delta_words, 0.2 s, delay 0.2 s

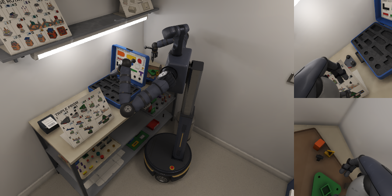R 88 1026 1921, -2 99 -14, 3 14 99, 48, tips 15 15 124, 24 78 125, 7 78 125, -10 40 66, -21 39 60. L -199 806 1160, 0 100 0, 80 0 -60, 21, tips 15 -29 125, 24 -65 125, 7 -65 125, -10 -41 66, -21 -39 60. Base. Camera 1192, 1 64 77, 100 -2 0

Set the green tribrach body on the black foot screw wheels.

R right 8 down 62 near 9 tipaway 4 cw 22 tipright 3 open 1t500499500r500500499l500500500 L right 0 open 1t500500500i500500500m500500500l499500499 B500500500
